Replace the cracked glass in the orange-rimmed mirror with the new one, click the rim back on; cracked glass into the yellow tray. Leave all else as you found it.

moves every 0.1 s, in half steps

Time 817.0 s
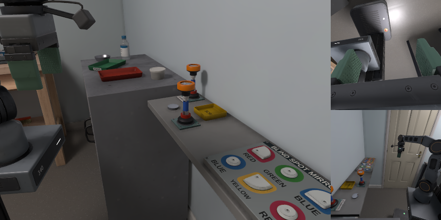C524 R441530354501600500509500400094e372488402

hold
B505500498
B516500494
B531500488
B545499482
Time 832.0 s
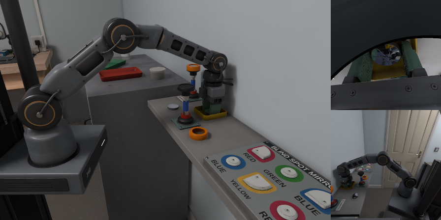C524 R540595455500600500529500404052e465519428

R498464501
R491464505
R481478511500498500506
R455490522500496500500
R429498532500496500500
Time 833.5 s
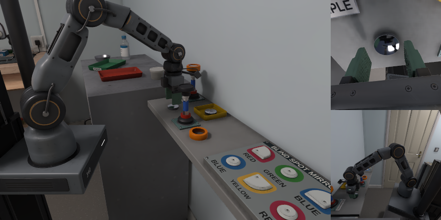C524 R504589471500600500537500407058e442501430

R499514498
R498526496
R499528498
R502520499500500500485
R500514500
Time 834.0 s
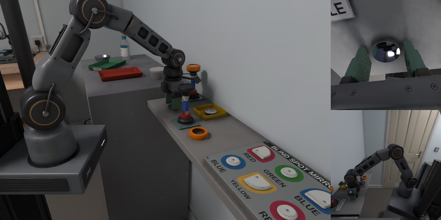C524 R504595471500600500537500407058e444502431

R500508500
hold
hold
hold
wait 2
R500472500500500500506
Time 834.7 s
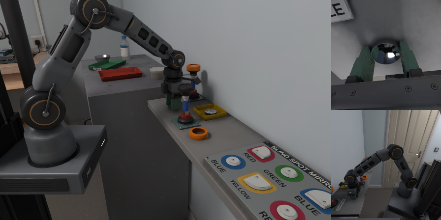C524 R504595471500600500537500407046e444502432

R500442500
R501414497
R502398495
R507392483
R510394467
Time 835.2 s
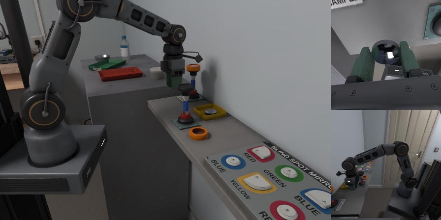C524 R505570468500600501537501407045e437497427

R518408445
R523424426
R526440410
R528452405
R527468408
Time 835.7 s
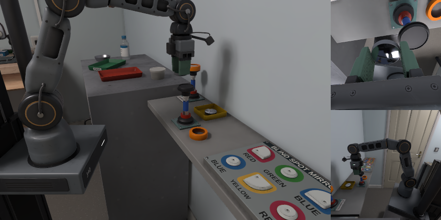C524 R511552447500600501537501407045e433494418

R524486419497500499500
R516512446
R508532473
R504528491
R502512499
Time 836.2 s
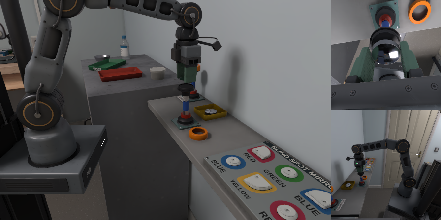C524 R515556437500600500537500407045e434494415

hold
hold
R500512500
R500522500
R500524500
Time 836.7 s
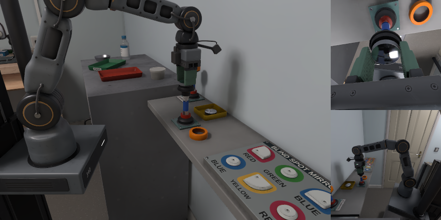C524 R514558437500600500537500407045e435494415

R500516500
R500508500
hold
hold
R500502500500500500510
R500502500500500500509
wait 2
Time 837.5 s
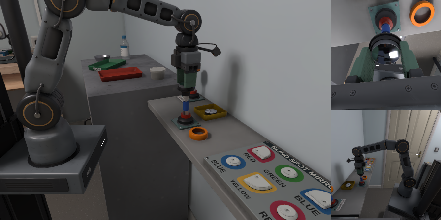C524 R514560437500600500537500407045e435494415

hold
hold
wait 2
R500486500
R501472497500500500516
R507464480
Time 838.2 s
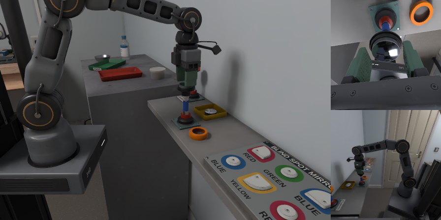C524 R514558437500600500537500407054e435494415

R516468459
R528480430
R534496413
R533516414
R526540431
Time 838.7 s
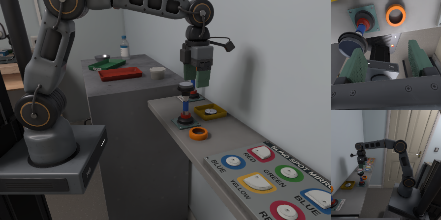C524 R521555419500600500537500407070e439495410

R515572460
R506600485
R499610498
R498606501
R498584501
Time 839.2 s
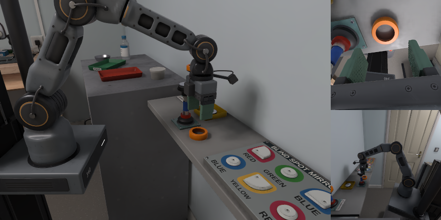C524 R524579414500600500537500407070e446499409

R498560501
R498532501
hold
hold
hold
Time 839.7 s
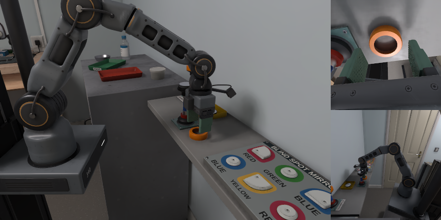C524 R523588414500600500537499407070e448500410

R500514500
R500530500
R500538500
R500532500500500500482
R500522500
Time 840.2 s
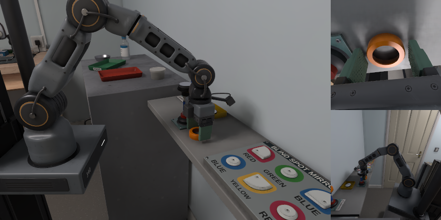C524 R523595414500600500537500407070e451502410

R500510500
hold
hold
hold
hold
hold
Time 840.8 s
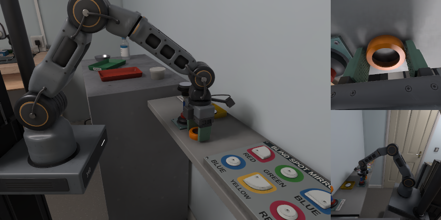C524 R523596414500600500537499407060e452503410

hold
hold
hold
R500476500502500499490
R500450500
R500424500
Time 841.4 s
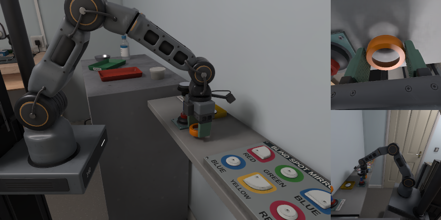C524 R523590414501600500537500407059e449501409

R502408499
R500400500
R501398502
R498400508
R494406519499500503500
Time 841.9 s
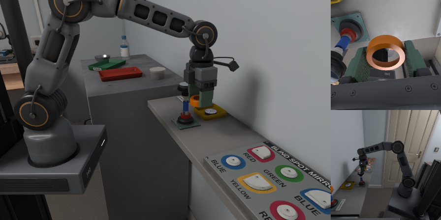C524 R523564415501600500537500407059e441496409

R483428544
R474452569
R466478584
R466496584
R476512561
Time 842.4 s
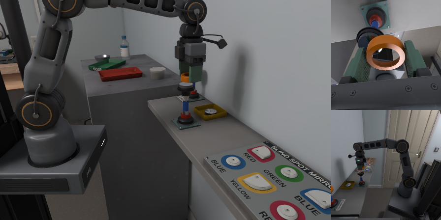C524 R516553432500600500537500407059e435494414

R487518534
R494514515
hold
hold
hold
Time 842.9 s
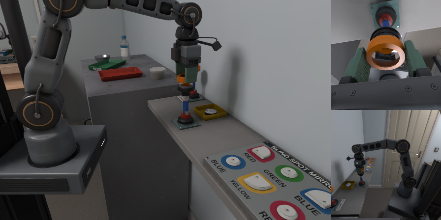C524 R514556437500600500537500407059e435494415

R500512500
R500522500
R500526500
R500524500
R498520501
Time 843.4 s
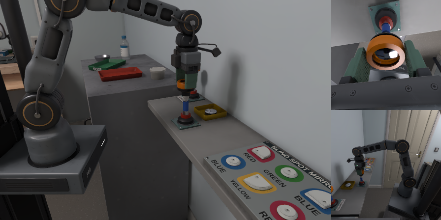C524 R514561437500600500537500407059e435494415

R500516500
R500512500
R500516500
R500518500
hold
hold
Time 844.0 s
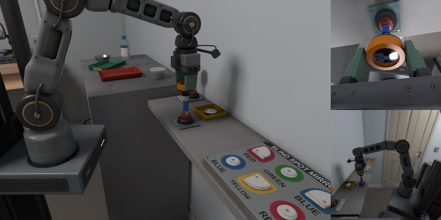C524 R514562437501600500537500407059e435494415

R501522502
R501524502
R500524500
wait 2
R501514502
R501506502
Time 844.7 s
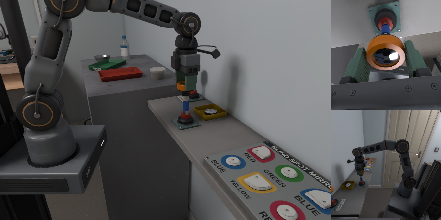C524 R514562437500600500537500407059e436494415

R501502502
R501498502
hold
hold
R501498502502500499512
hold
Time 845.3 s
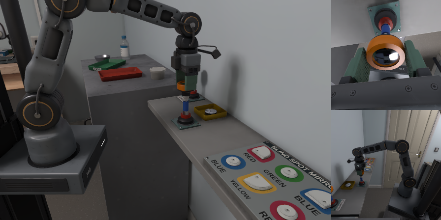C524 R514562437500600500537500407059e436494415

hold
hold
hold
hold
R499490498
R499474498
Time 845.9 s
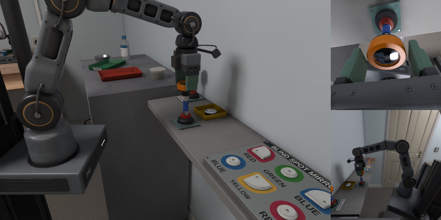C524 R514561437500600500537500407071e435494415

R495464498
R489464497
R474460489500500500523
R453450480
R445450478
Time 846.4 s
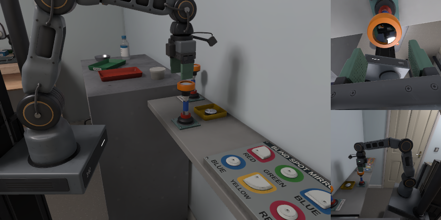C524 R510552435500600500537500407071e428491413

R453460480
R471476489
R488490495
R497498499
hold
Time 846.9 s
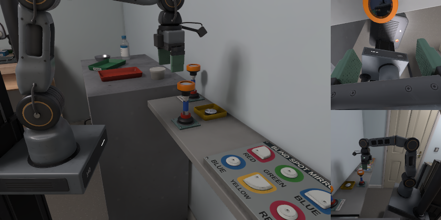C524 R501544432500600501537500407094e420489411

hold
hold
hold
hold
hold
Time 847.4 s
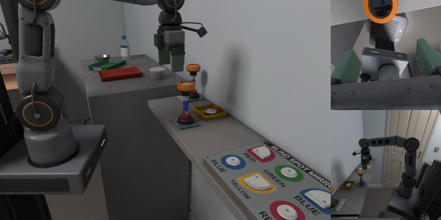C524 R501544432500600500537500407094e420489411

hold
hold
hold
hold
hold
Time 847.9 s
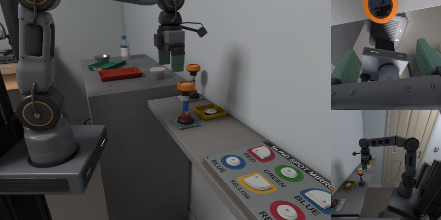C524 R501544432500600500537500407094e420489411

done
